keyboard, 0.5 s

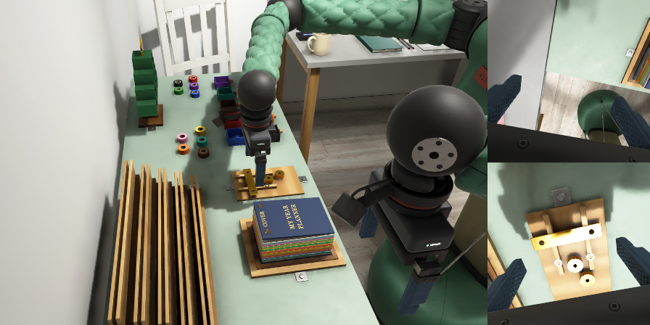R 32 627 776, 0 100 0, -18 0 98, 110. L 188 428 328, 0 100 0, -16 0 99, 110. Camera 684, 1 62 78, 100 -1 0

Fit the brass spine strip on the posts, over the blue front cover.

R> a8 f34 s3
